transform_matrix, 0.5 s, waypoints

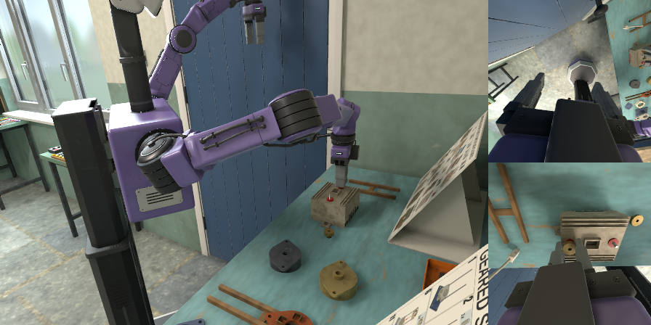R 578 -164 93, 0 0 -100, -71 -70 0, 24. L 508 300 503, 0 0 -100, 0 -100 0, 94. Base. Camera 25 -925 543, 29 88 -37, 94 -34 -8
right matrix: 0.703 -0.711 -0.001 0.578 -0.711 -0.703 0.002 -0.164 -0.002 -0.001 -1.000 0.093; gripper: 0.024
left matrix: 1.000 0.001 0.002 0.508 0.001 -1.000 0.001 0.300 0.002 -0.001 -1.000 0.503; gripper: 0.094
base: 0.000 0.000 0.000

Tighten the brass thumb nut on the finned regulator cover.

right matrix: 0.733 -0.680 -0.002 0.578 -0.680 -0.733 0.002 -0.164 -0.002 0.000 -1.000 0.093; gripper: 0.000
left matrix: 1.000 0.000 0.001 0.508 0.000 -1.000 0.001 0.300 0.001 -0.001 -1.000 0.503
